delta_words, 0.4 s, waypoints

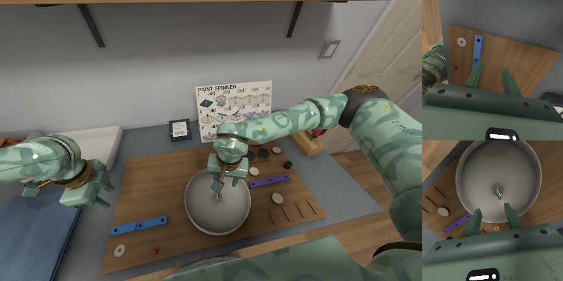R 48 445 224, 0 100 1, -99 0 16, 50. L -319 434 168, 1 100 0, -20 0 98, 42. Base. Head -12 47. Camera 603, 0 73 68, 100 0 0

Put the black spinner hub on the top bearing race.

R right 149 down 19 away 66 tipnear 1 cw 9 close 3 L right 1 tipaway 0 B500500500
